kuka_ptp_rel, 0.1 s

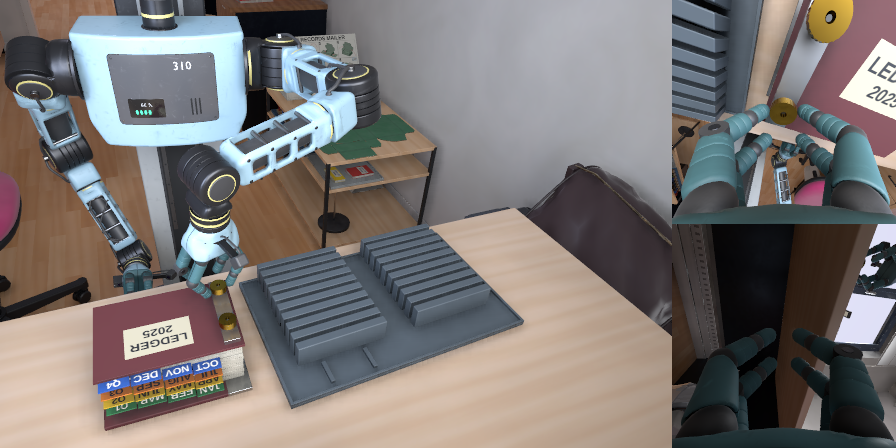R joints -34 8 -30 70 20 67 -30, 267 -111 622, 98 15 13, -15 12 98, 16, tips 19 -16 131, 19 17 131, -19 16 131, -19 -16 131. L joints 97 24 -102 89 -75 81 0, 466 54 856, -12 -6 -99, 48 -88 0, 28, tips 19 22 131, 19 -23 132, -19 -22 131, -19 22 131. Torso joints 601. Base. Camera 1111 73 1438, -77 23 -59, 25 97 6

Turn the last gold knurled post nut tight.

R: GRIP(16.7)
L: PTP_REL {A1 0.56, A2 0.29, A3 -0.58, A4 0.82, A5 -0.71, A6 -1.69, A7 12.37}
L: GRIP(27.7)
